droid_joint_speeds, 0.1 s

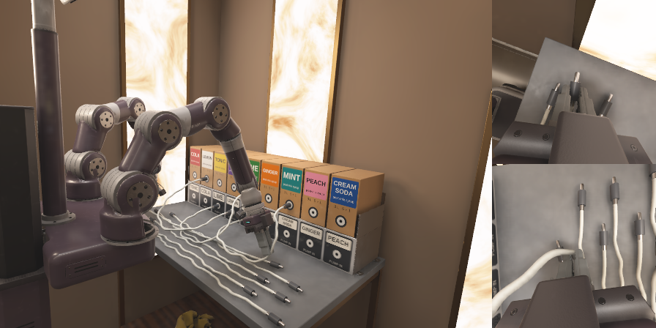R joints -1 27 34 91 -50 34 126, 463 -279 67, 7 -43 -90, -99 -14 -1, 7. L joints 25 17 46 94 -58 29 129, 350 424 54, -9 41 -91, 98 20 -1, 16. Torso joints 661. Base. Camera -193 -848 488, 68 72 -16, 73 -68 5

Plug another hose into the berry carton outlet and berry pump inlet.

[-0.06, -0.75, -0.10, 0.61, 0.20, 0.13, -0.33, 0.94, -0.01, -0.45, -0.29, 0.45, 0.31, 0.10, -0.53, 1.00, 0.001, 0.000, 0.000, 0.00]
